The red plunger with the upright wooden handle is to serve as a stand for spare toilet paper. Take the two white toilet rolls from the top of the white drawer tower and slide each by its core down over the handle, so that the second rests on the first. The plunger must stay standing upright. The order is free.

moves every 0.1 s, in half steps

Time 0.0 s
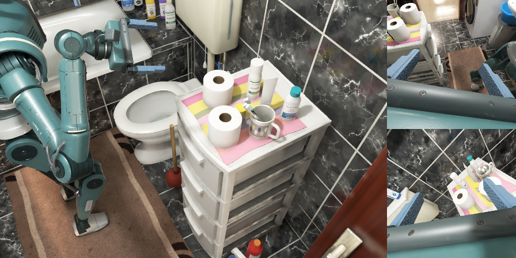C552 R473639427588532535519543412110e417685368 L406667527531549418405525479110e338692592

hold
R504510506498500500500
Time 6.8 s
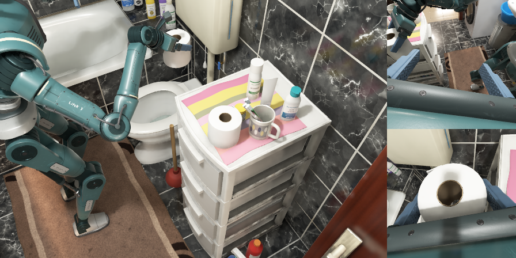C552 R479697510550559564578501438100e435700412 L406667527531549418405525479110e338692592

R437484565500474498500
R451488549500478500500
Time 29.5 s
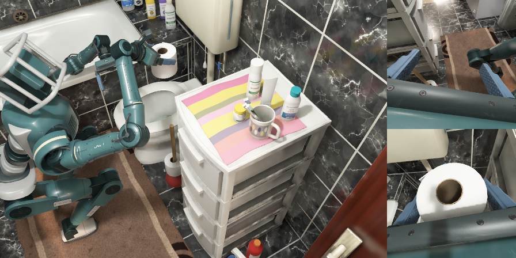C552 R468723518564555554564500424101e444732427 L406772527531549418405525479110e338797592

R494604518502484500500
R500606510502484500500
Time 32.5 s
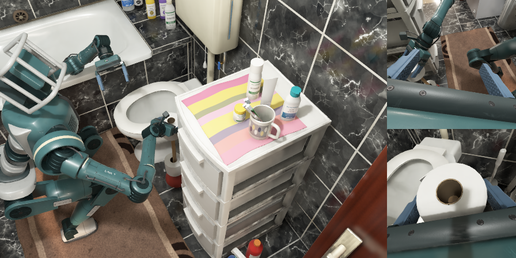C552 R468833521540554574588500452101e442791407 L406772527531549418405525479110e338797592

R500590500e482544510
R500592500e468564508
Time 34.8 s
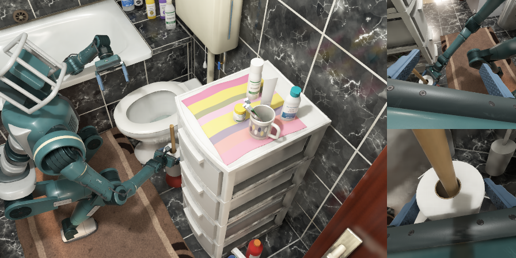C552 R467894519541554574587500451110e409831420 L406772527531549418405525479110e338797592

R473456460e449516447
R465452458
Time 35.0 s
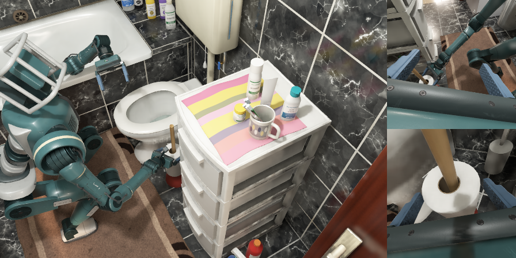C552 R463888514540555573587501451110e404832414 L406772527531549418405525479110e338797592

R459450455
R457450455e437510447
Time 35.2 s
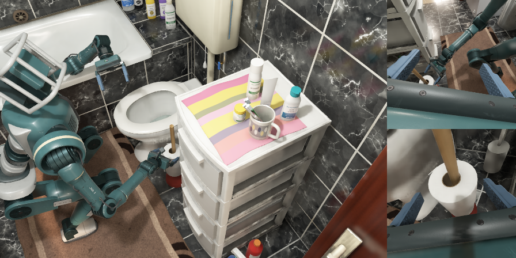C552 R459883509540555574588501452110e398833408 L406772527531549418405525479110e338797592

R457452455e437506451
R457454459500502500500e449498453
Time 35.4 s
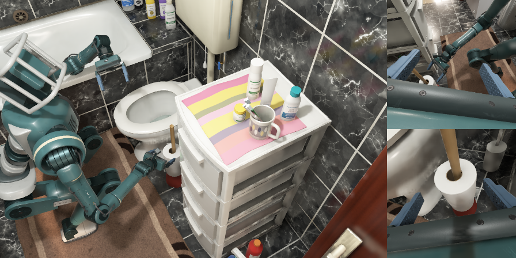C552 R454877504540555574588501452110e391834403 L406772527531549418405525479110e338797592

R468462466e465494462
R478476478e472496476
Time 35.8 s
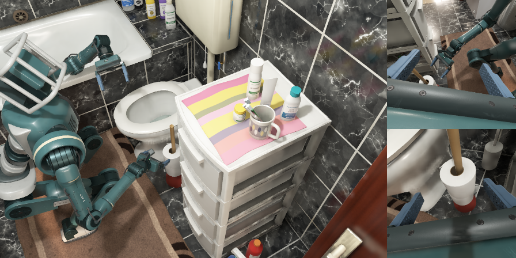C552 R449871499541555573587501451110e385833397 L406772527531549418405525479110e338797592

hold
hold
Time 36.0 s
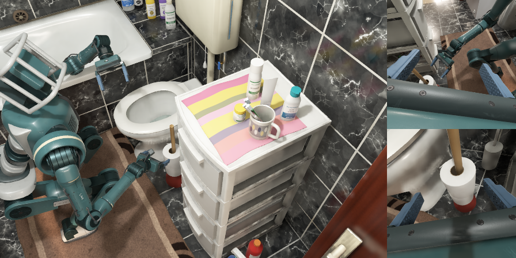C552 R449871499541555573587501451110e385833397 L406772527531549418405525479110e338797592

hold
hold
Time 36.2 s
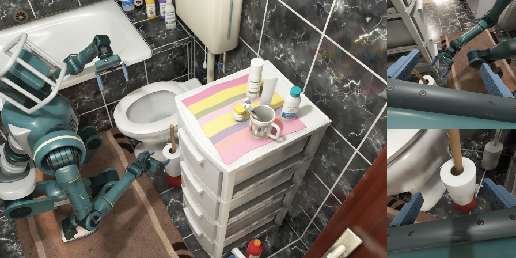C552 R449871499541555573587501451110e385833397 L406772527531549418405525479110e338797592

hold
hold
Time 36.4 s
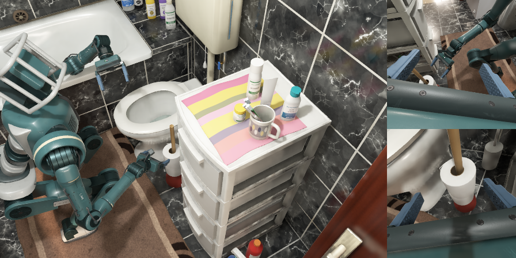C552 R449871499541555573587501451110e385833397 L406772527531549418405525479110e338797592

hold
hold
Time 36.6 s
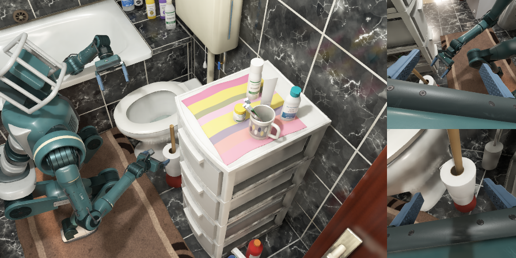C552 R449871499541555573587501451110e385833397 L406772527531549418405525479110e338797592

done
